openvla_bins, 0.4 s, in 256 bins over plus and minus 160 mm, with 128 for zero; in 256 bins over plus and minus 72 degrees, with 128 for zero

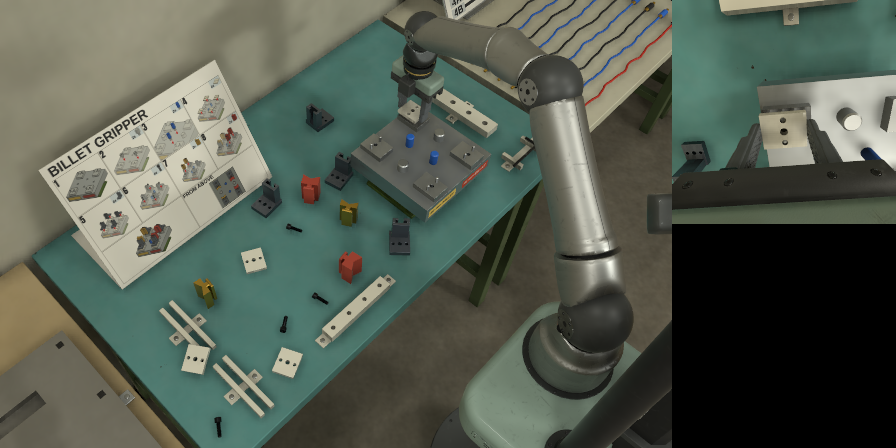R 175 -261 1550, 0 56 83, 71 58 -39, 52. Base. Camera 1251, 0 -57 -82

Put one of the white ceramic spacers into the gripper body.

128 131 133 128 128 128 96 128 128 128
